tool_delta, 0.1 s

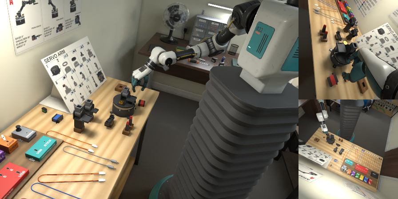R 51 642 1060, -1 100 0, -85 0 -53, 23, tips 15 20 125, 15 73 125, 7 44 74, -10 40 66, -21 39 60. Base. Camera 758, 10 55 83, 99 -17 0

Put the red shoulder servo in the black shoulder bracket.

R500489503500500480500t500500500i500500500m500500500r500500499l500500500 B500500500
